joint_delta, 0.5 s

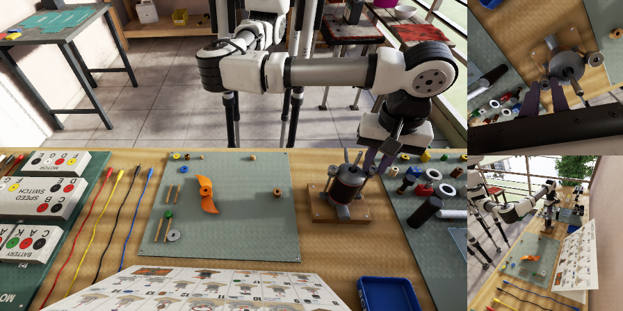R joints 23 96 -80 96 -83 97 -89, 716 229 160, 1 2 -100, -29 -96 -3, 19. Torso joints 606. Base. Camera 1071 -28 582, -67 -9 -74, -7 100 -6

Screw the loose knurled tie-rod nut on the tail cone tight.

R503517485501514486946491 B500500500
